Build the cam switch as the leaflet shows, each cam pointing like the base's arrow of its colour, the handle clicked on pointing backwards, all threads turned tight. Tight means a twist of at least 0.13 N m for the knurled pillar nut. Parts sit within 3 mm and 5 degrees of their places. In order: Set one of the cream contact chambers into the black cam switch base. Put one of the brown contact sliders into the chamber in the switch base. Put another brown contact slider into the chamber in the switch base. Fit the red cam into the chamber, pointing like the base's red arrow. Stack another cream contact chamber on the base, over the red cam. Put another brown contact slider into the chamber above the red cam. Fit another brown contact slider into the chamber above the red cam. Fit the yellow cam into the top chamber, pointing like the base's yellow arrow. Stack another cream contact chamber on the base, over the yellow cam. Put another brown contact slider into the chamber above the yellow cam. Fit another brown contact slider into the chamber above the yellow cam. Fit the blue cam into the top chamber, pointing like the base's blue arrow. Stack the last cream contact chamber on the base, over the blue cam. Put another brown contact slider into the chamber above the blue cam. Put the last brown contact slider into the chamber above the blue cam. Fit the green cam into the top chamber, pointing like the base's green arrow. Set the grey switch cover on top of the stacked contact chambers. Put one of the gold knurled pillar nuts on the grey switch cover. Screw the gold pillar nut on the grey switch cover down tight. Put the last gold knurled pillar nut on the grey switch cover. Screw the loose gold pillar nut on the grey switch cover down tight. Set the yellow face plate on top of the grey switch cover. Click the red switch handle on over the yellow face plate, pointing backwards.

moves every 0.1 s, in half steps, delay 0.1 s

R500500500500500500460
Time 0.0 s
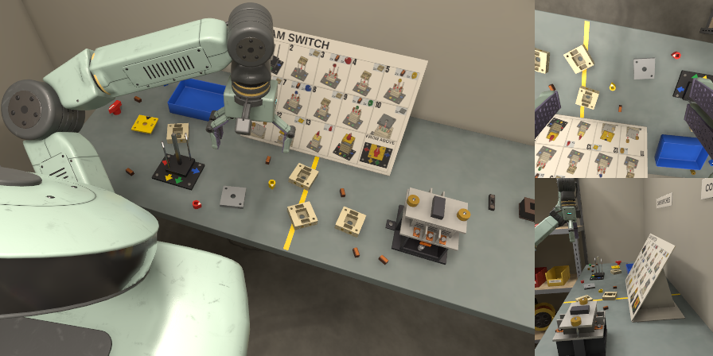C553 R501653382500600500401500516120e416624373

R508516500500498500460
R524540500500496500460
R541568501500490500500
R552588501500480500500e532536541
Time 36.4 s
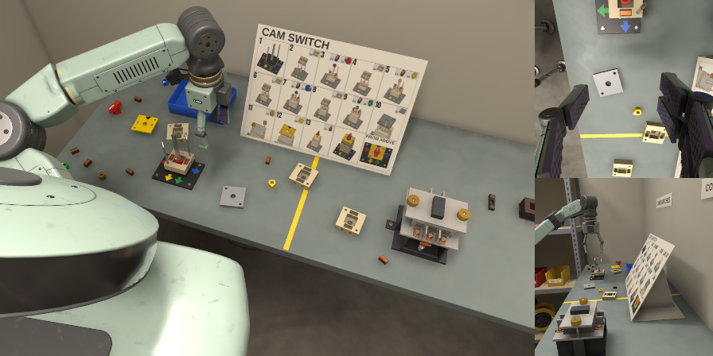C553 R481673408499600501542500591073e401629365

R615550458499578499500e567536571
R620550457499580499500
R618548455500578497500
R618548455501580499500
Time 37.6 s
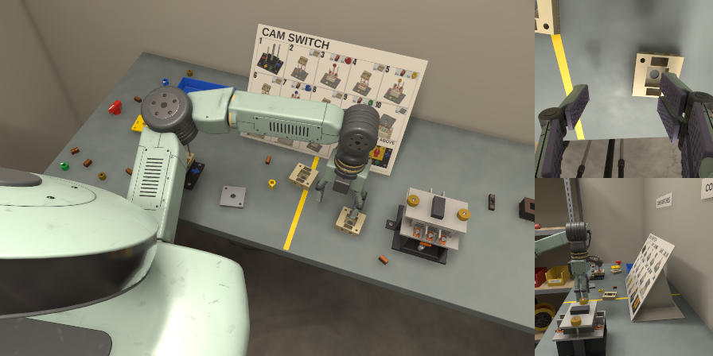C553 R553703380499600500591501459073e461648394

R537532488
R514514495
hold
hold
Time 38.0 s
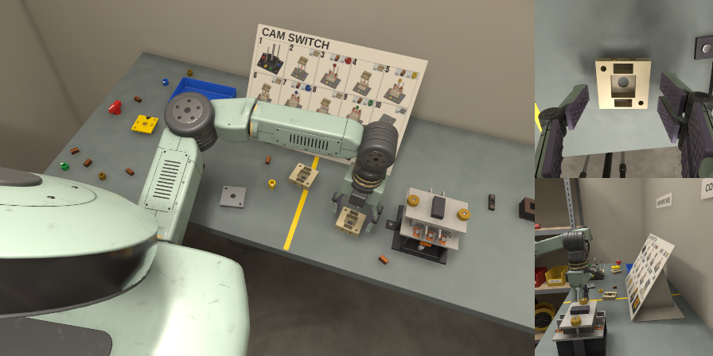C553 R560709378500600500590500456073e471651394

hold
hold
R500508503
R500516503
R499520501
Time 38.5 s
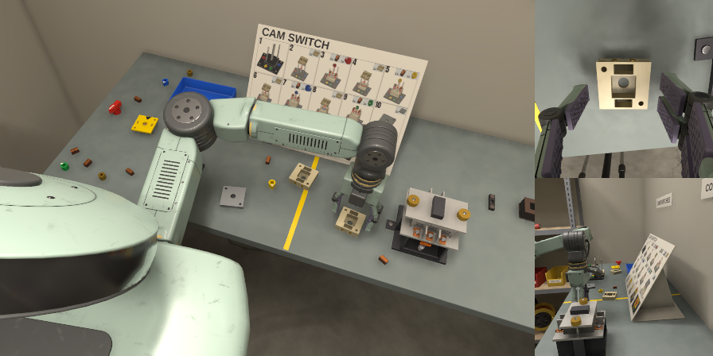C553 R560709378500600500590500456073e471651394

R500518500
R500512500
R500506500500500500482
R500502500
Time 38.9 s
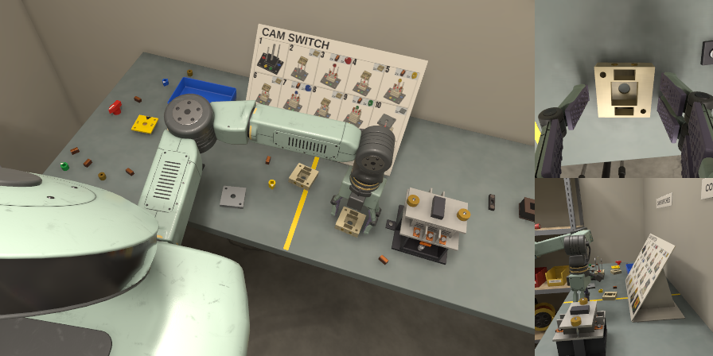C553 R560712378500600500590500456073e471653395

hold
hold
hold
hold
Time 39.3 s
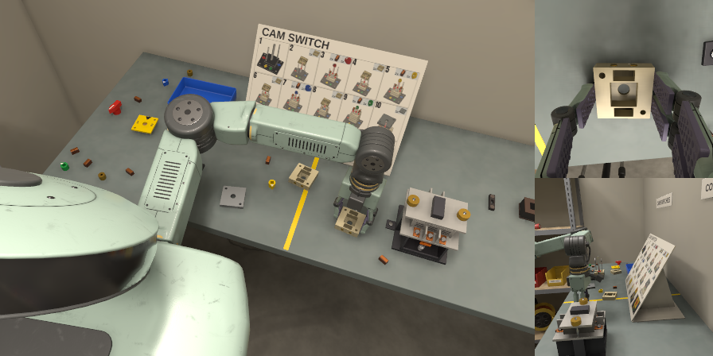C553 R560713378500600500590500456058e471653395

R497496500500500500496
R487476504
R474452510500502500500
R442440523500510500500e445480501
R413444532500520500500e413486503
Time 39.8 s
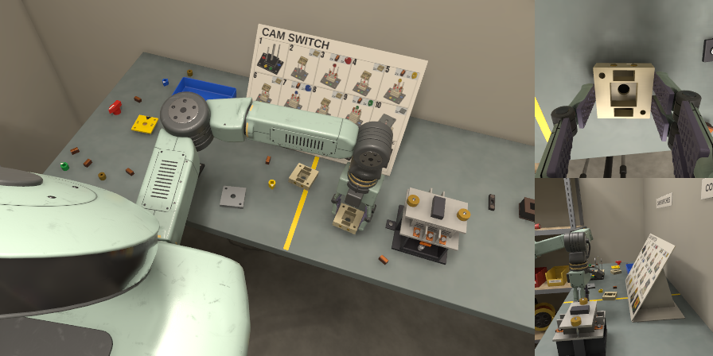C553 R557708379501600500590500456058e468651395

R395454538499532501500e400492499
R390458542500542503500e395500495
R390460542500548503500
R389460541499550501500e394488478
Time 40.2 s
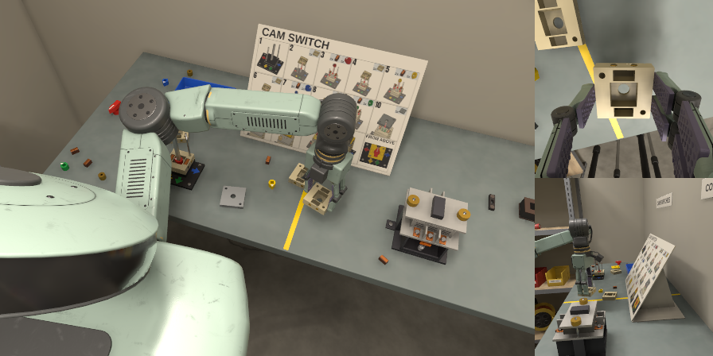C553 R538698387501600500578500438058e448649394

R389460541499552501500e395476468
R387460542501552501500e396480462
R387460542501552501500e402476454
R390462542500552503500e409476450
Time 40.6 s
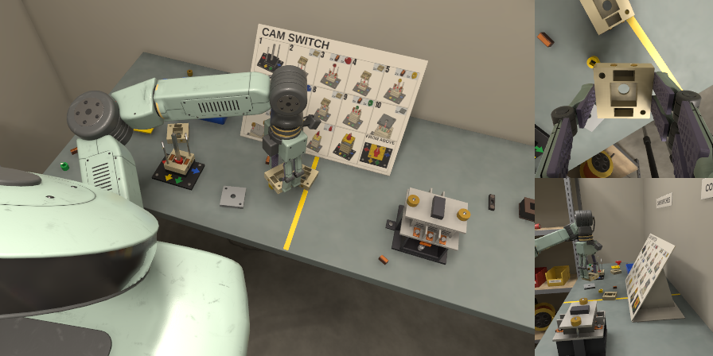C553 R515689395501600500551500414058e426647389

R390460542499552501500e415474445
R390460542499552501500e425482447
R389460541500552500500e429476440
R390462542501552501500e439484444
